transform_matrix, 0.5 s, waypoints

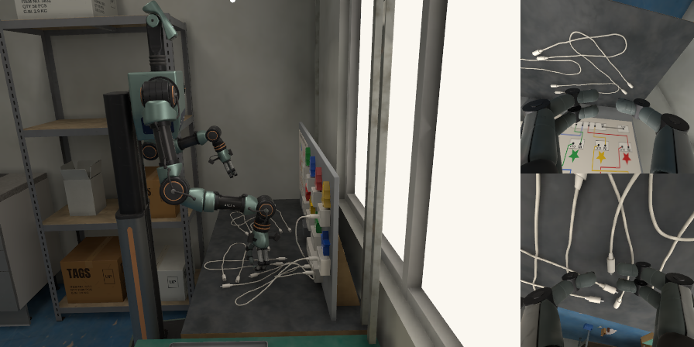R 363 -331 36, -20 -2 -98, 36 -93 -5, 25, tips 0 -23 129, 12 20 130, -12 19 130. L 334 262 220, 38 0 -93, 0 100 0, 21, tips 0 20 129, 12 -19 131, -12 -19 131. Base. Camera 254 -1572 740, 11 96 -27, 99 -12 -3
right matrix: 0.911 0.359 -0.203 0.363 0.362 -0.932 -0.021 -0.331 -0.197 -0.054 -0.979 0.036; gripper: 0.025; thumb: 0.000 -0.023 0.129; index: 0.012 0.020 0.130; middle: -0.012 0.019 0.130
left matrix: -0.927 -0.001 0.376 0.334 0.000 1.000 0.001 0.262 -0.376 0.001 -0.927 0.220; gripper: 0.021; thumb: 0.000 0.020 0.129; index: 0.012 -0.019 0.131; middle: -0.012 -0.019 0.131
base: 0.000 0.000 0.000

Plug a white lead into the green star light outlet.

right matrix: 0.904 0.358 -0.235 0.365 0.348 -0.934 -0.087 -0.335 -0.250 -0.003 -0.968 0.037; gripper: 0.018; thumb: 0.000 -0.017 0.128; index: 0.012 0.015 0.129; middle: -0.012 0.015 0.129
